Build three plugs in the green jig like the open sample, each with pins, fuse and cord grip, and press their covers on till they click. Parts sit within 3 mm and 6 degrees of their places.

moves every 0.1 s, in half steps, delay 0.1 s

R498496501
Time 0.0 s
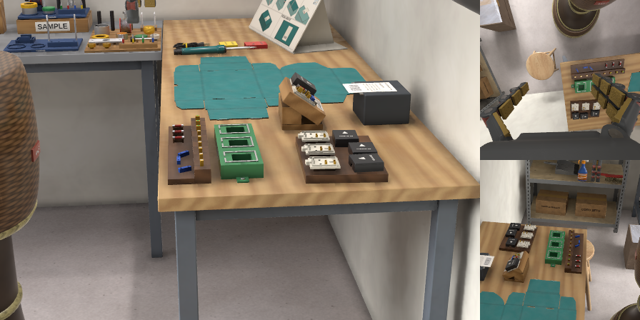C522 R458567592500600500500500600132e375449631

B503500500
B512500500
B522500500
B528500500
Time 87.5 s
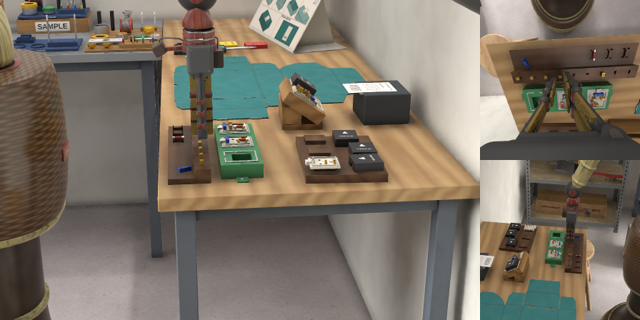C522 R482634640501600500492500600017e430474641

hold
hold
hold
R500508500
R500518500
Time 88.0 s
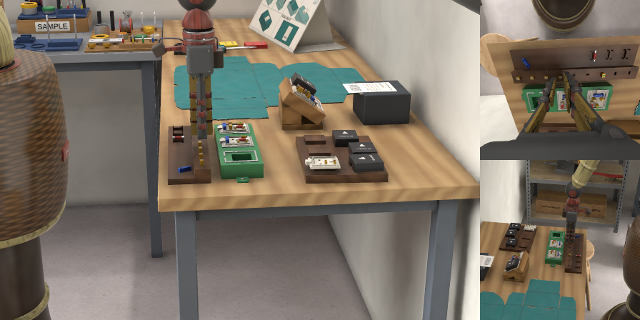C522 R482634640500600500492500600017e430474641

R497520499
R497512499
R496506499
R497500499
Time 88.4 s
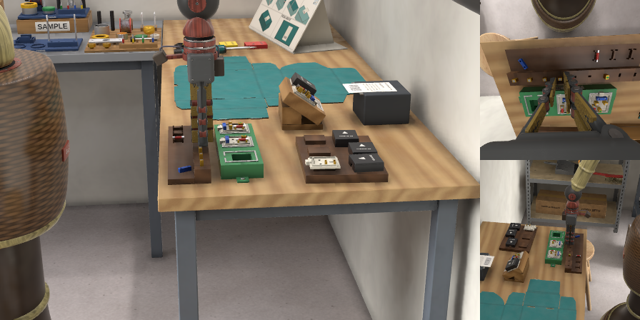C522 R482638640500600500492500600017e433477641

hold
R499496498502500499483
hold
R497496499500500500500
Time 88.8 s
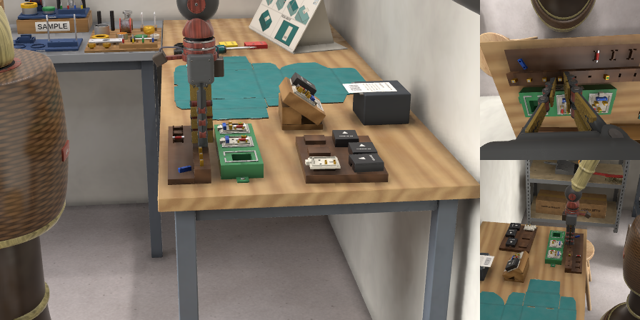C522 R482639640500600500492500600017e433477641

hold
hold
Re519502500
hold
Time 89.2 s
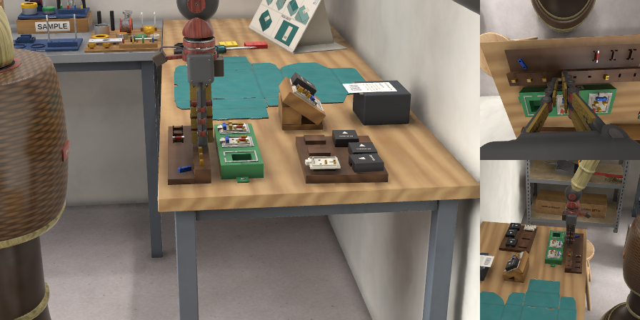C522 R482638640500600500492500600008e433477641

hold
hold
hold
R499468498
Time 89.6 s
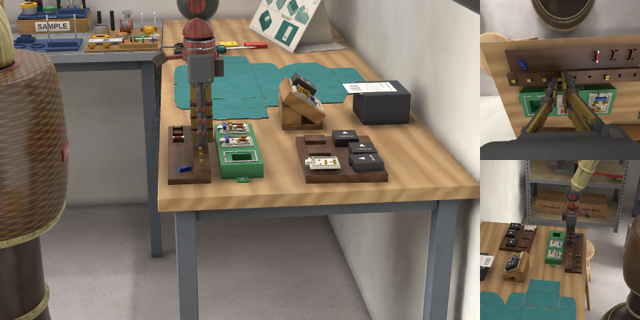C522 R482639640500600500492500600008e434476641

R502442499
R510440505
R523458512
R547478521
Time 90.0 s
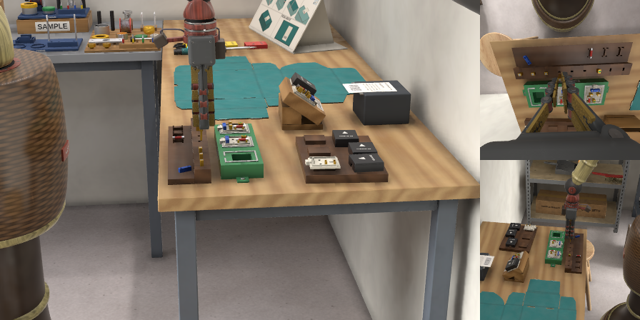C522 R484629641501600500492500600008e429471641

R559494527
R557500526
R542502520
R526498515
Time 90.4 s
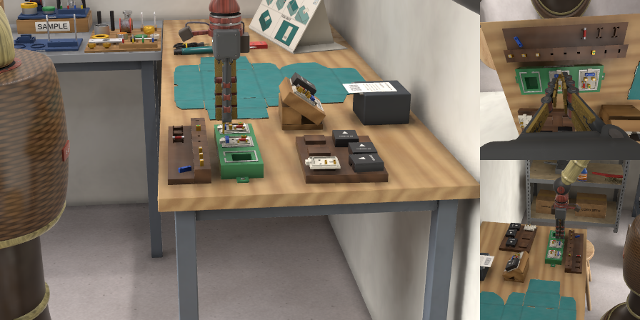C522 R496628647499600500492500600008e434474644

R514498506
R506498500
hold
hold
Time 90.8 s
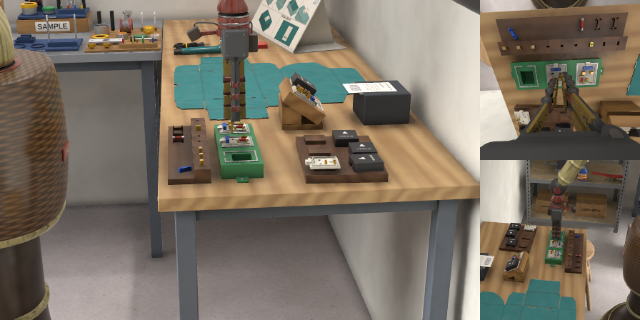C522 R499628649500600500492500600008e436475645

hold
hold
R497496499
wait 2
R500508500500498500500
R500520500
R498524501
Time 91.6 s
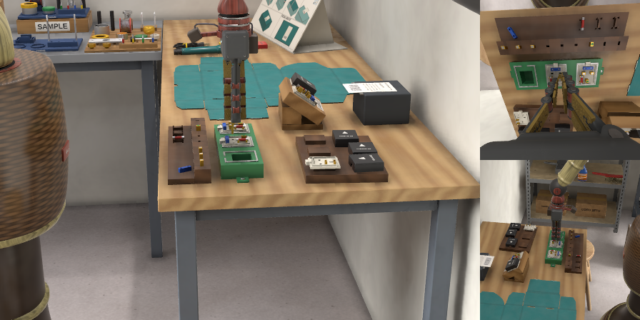C522 R499630649500600500491500600008e436476645

R497516499
R499506498
hold
hold
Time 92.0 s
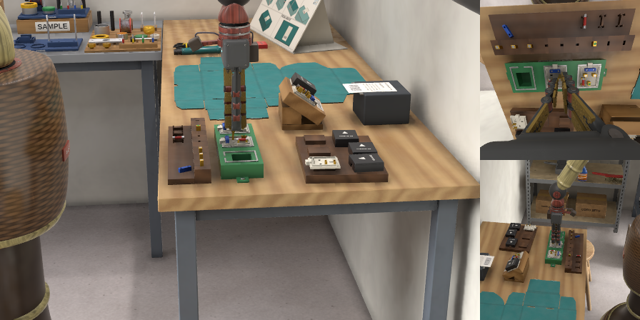C522 R499633649500600500491500600008e439478645

R497496499
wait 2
R497508499
R497516499
R497518499
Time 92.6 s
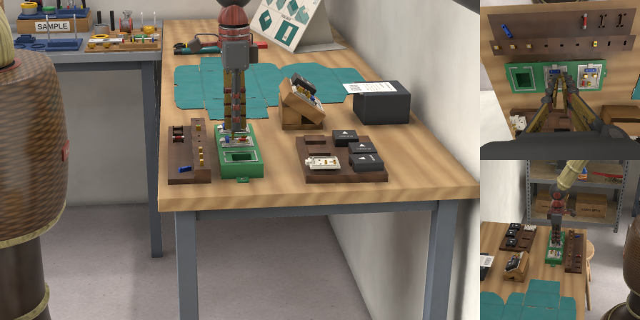C522 R499635649500600500491500600008e439479645

R499510498
R497504499
R497498499500500500510
R497496499500500500504
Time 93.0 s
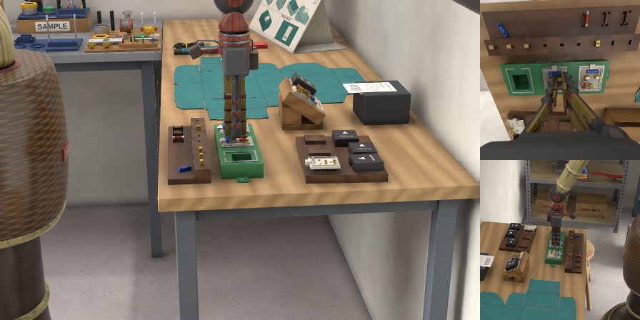C522 R499637649500600500491500600008e441481646

hold
hold
hold
hold
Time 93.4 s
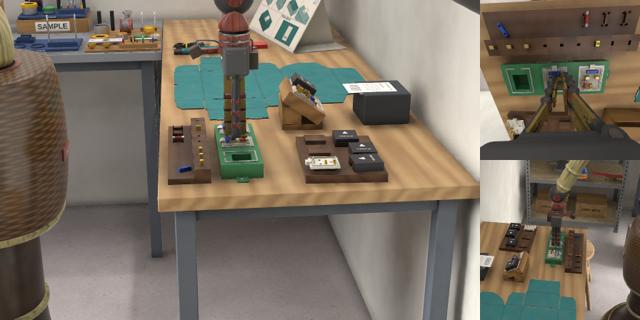C522 R499637649500600500491500600009e441481646

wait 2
R497490497
R496480495500500500505
R487474485
R472474471
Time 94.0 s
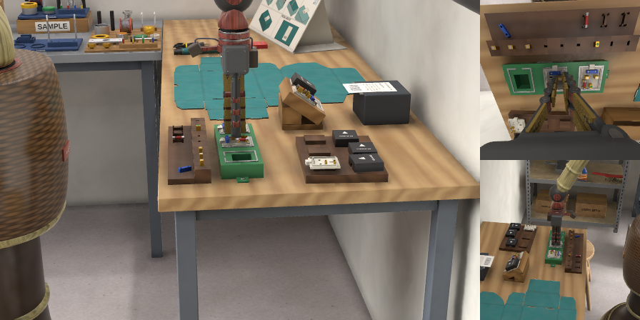C522 R499636649500600500491500600012e440480645

R453486452
R443498441
R444504443
R456502453500502500500
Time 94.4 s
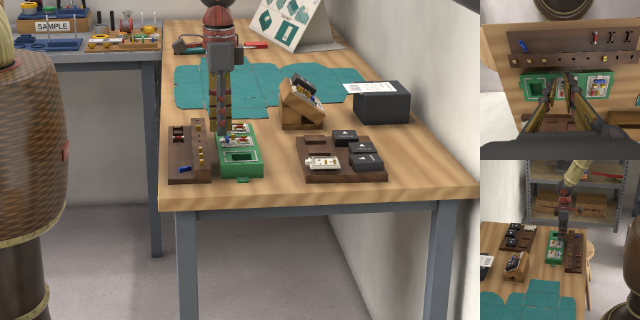C522 R492633641500600500491500600016e434475640

R469502468
R481500481
R491498490
hold
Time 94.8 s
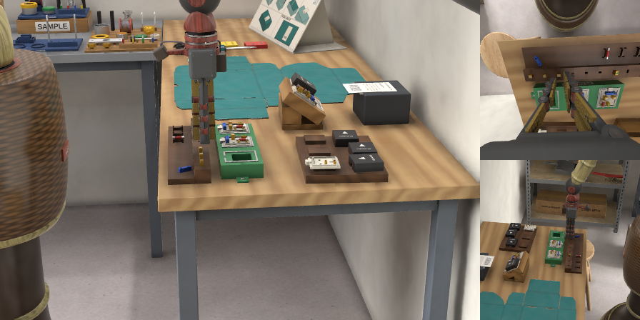C522 R483634632500600500492500600017e432474636

hold
hold
hold
R498508501
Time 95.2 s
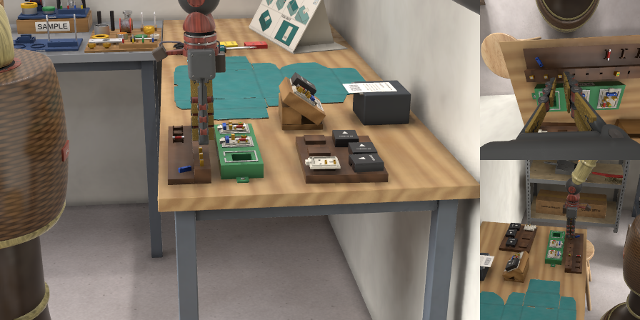C522 R483634632500600500492500600017e431474636

R500520500
R500520500
R499512498
R496504499
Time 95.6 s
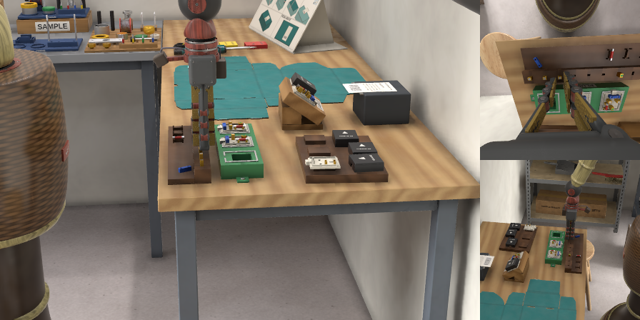C522 R483638632500600500492500600017e434476636

R496500499
hold
R497498499500500500483
hold
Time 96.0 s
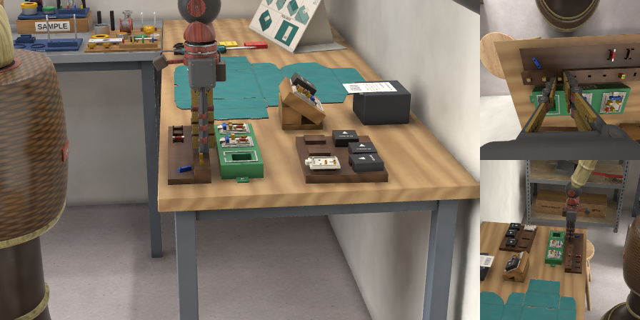C522 R483639632500600500492500600017e434477636

hold
hold
hold
hold
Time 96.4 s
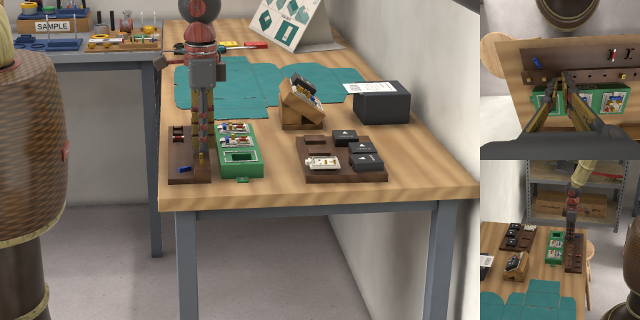C522 R483639632500600500492500600008e434477636

hold
hold
hold
hold
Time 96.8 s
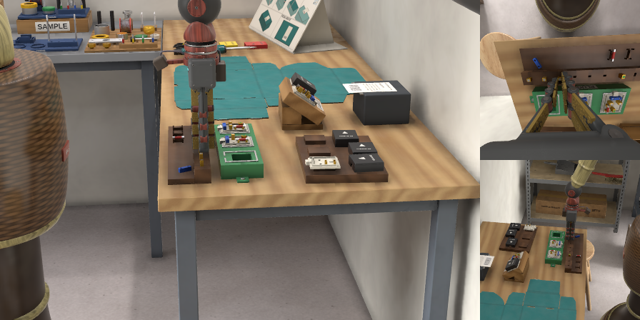C522 R483639632500600500492500600008e434477636

R497468499
R501444502
R511442509
R526458517
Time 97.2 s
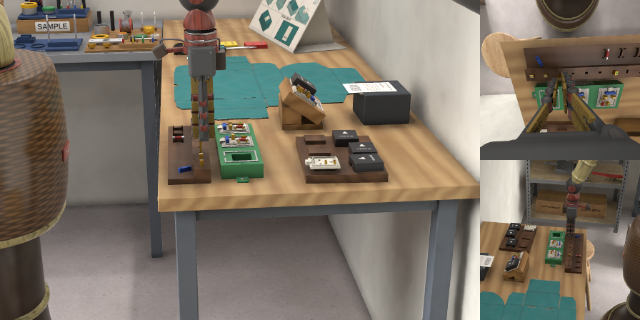C522 R483631632500600500492500600008e431473636

R547478529
R561494539
R554502537502498499500
R541502531
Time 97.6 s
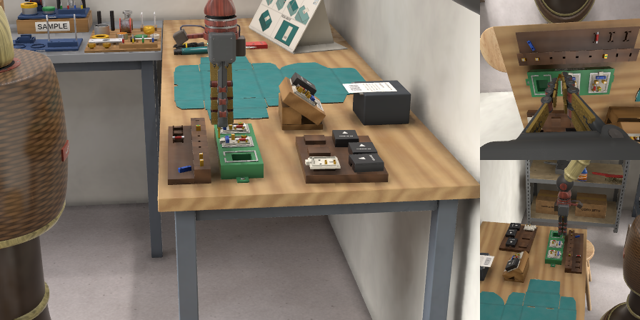C522 R492628638500600499492501600008e433473640

R527498519
R514498510
R508496504
R500498500500500500500
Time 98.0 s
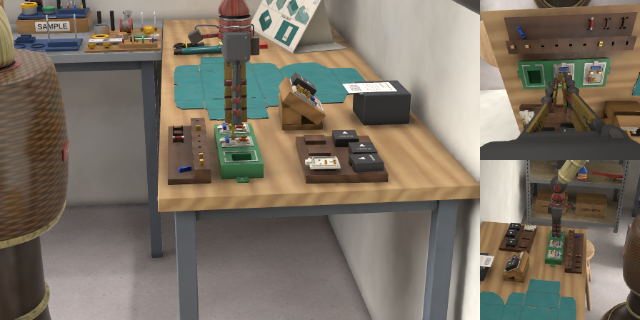C522 R500628643500600500491500600008e436476642

hold
hold
hold
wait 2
R497508499
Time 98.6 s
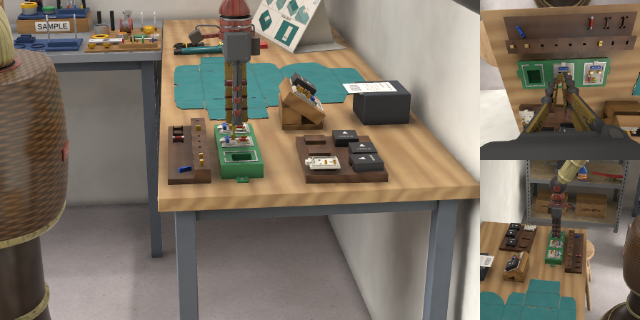C522 R500629644500600500491500600008e437476642

R497518499
R497522499
R499516498
R499506498
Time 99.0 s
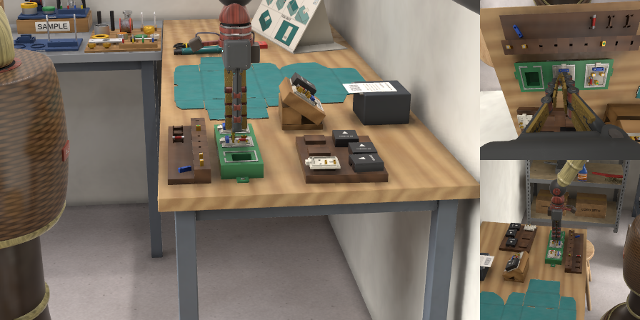C522 R500633644500600500491500600008e439478642

hold
hold
hold
hold
R499506498
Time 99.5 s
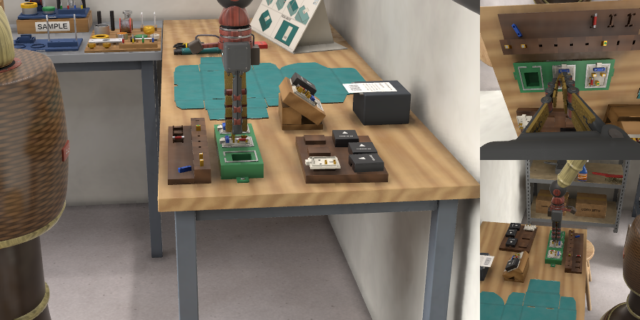C522 R500633644500600500491500600008e439479642

R497514499
R497510499
R497500499500500500510
R497496499500500500504
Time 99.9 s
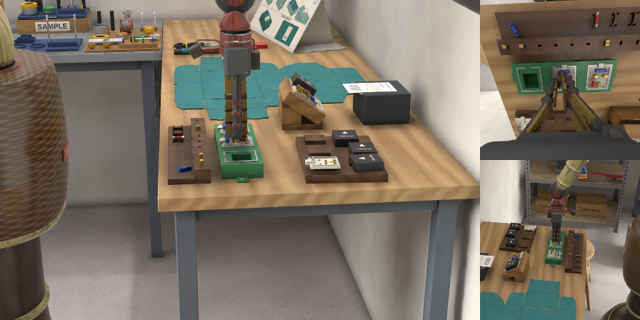C522 R500636644500600500491500600008e441480642

hold
hold
hold
hold
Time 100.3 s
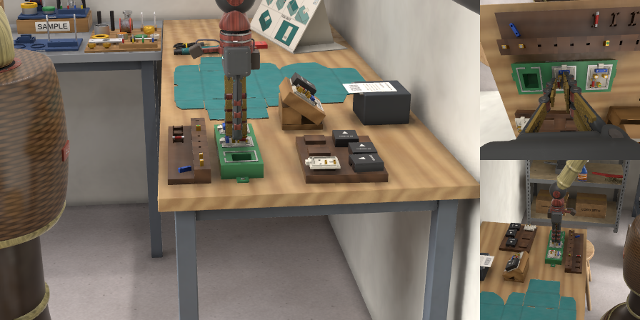C522 R500636644500600500491500600014e441480642

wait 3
R497494499
R501488496500500500540
R515480487500502500540
R534474474500502500540
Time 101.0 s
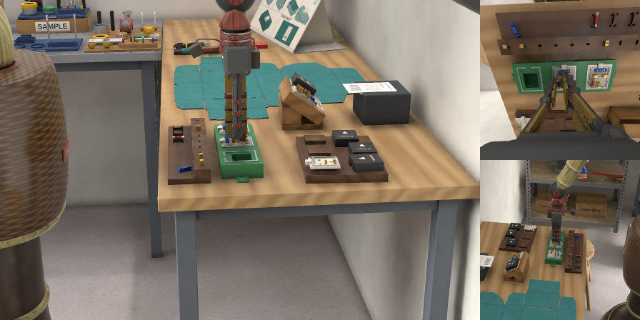C522 R500635643500600500491500600012e440480642

R560482460500502500540
R580494447500504500540
R588502440500504500540
R590502440499504498500
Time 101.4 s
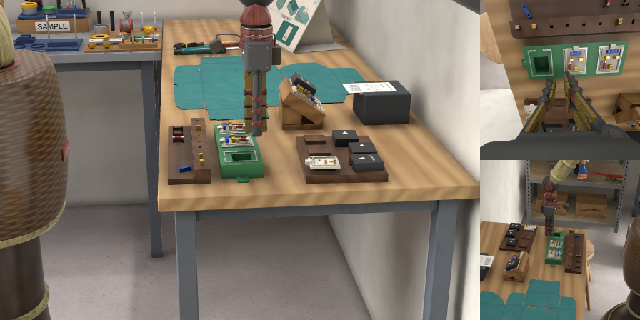C522 R512632636499600500493500600021e445483638

R588500440499504498500
R583500444499504498500
R573500451499504498500
R560500460
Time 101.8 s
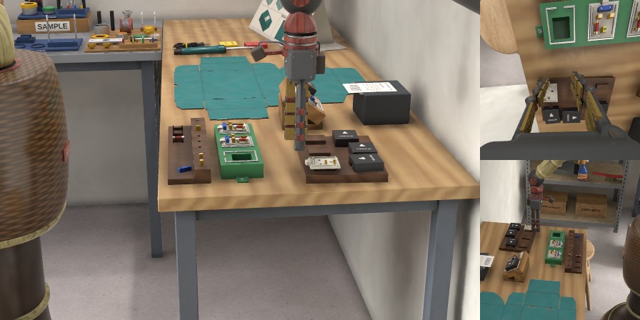C522 R530633624499600500496500600051e455493631

R541498472499502498500
R522496484
R508494493
hold
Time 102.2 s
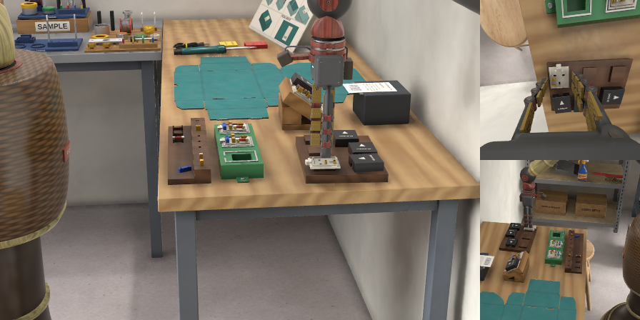C522 R542633617499600501498499600054e460500628

R498498501499500498500
R498498501
hold
hold
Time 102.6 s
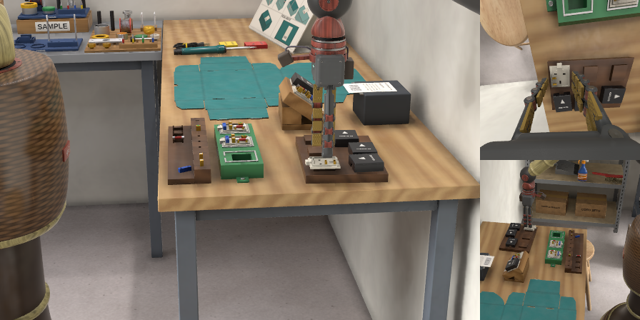C522 R543633616500600500498500600054e460500628

hold
hold
hold
R499496503
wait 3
R496512501
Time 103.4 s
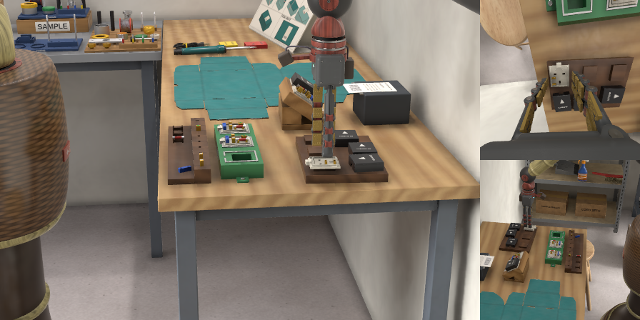C522 R543633617500600500498500600054e460500628

R496524501
R498526501500498500500
R500514500
hold
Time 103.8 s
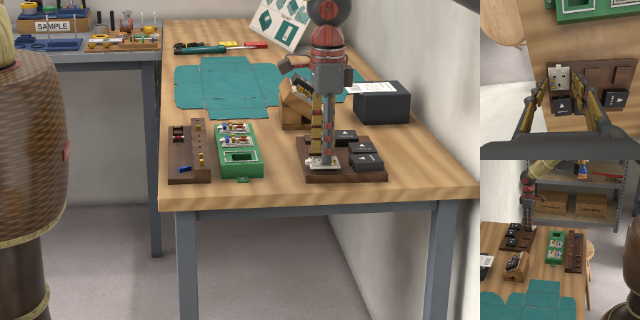C522 R543638617500600500497500600054e461503628

hold
R497496499
R497498499500500500484
hold
